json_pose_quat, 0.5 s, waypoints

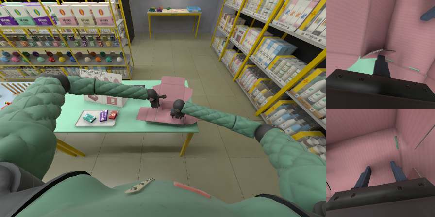R 691 -52 17, 21 -1 -98, -2 -100 0, 56. L 770 115 65, 35 -19 -92, -94 -1 -35, 0. Base. Head 6 50. Camera 138 9 792, 63 7 -77, 10 -99 0
{"right": {"position": [0.691, -0.052, 0.017], "rotation": [0.002, 0.994, -0.011, 0.106], "gripper": 0.056}, "left": {"position": [0.770, 0.115, 0.065], "rotation": [0.058, -0.684, 0.701, -0.193], "gripper": 0.000}, "base": [0.000, 0.000, 0.000], "head": [0.103, 0.871]}

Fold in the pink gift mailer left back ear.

{"right": {"position": [0.690, -0.053, 0.008], "rotation": [0.001, 0.995, -0.012, 0.104]}, "left": {"position": [0.774, 0.118, 0.066], "rotation": [0.057, -0.691, 0.708, -0.132]}, "base": [0.000, 0.000, 0.002]}
